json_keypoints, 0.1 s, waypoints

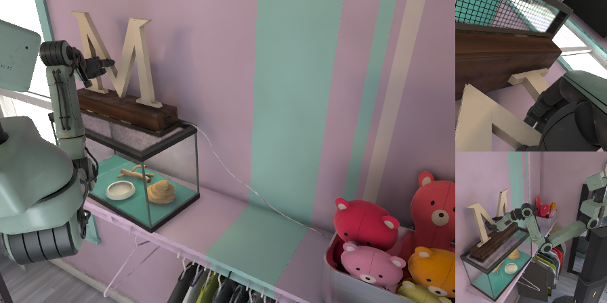R 173 736 505, 76 65 -7, -58 61 -54, 24, tips 20 34 149, 27 77 150, 5 77 150, -17 76 146. Camera 270 -574 864, 21 85 -49, 97 -25 0
{"arm": {"points": [82.2, 658.5, 514.1, 185.9, 722.6, 517.1, 160.6, 749.7, 493.3], "thumb": [20.3, 33.9, 148.5], "index": [27.0, 77.2, 149.7], "middle": [5.5, 76.8, 149.6], "ring": [-16.5, 75.9, 145.7]}}

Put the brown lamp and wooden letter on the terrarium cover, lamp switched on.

{"arm": {"points": [82.9, 657.9, 502.4, 182.5, 726.4, 501.5, 165.6, 744.5, 485.5], "thumb": [15.3, 69.8, 133.5], "index": [27.1, 57.2, 142.8], "middle": [5.9, 65.3, 145.0], "ring": [-15.7, 71.2, 144.6]}}
